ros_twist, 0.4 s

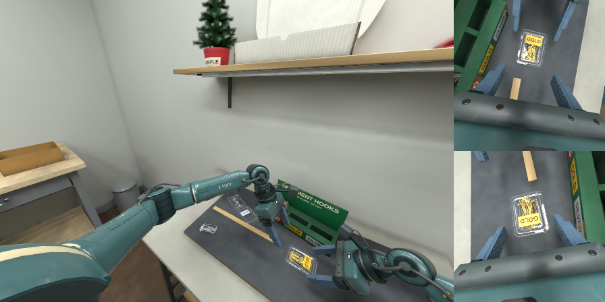R 478 -80 49, 12 69 -71, 99 -17 0, 85. L 500 29 105, -9 -49 -87, -98 18 0, 82. Base. Camera 112 40 548, 82 40 -41, 44 -90 0

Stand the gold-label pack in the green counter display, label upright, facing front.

right_twist: {linear: {x: 0.001, y: 0.012, z: -0.042}, angular: {x: 0.00, y: 0.00, z: 0.00}}
right_gripper: {position: 0.085}
left_twist: {linear: {x: 0.000, y: 0.000, z: 0.000}, angular: {x: 0.00, y: 0.00, z: 0.00}}
left_gripper: {position: 0.082}
cmd_vel: {linear: {x: 0.000, y: 0.000}, angular: {z: 0.000}}
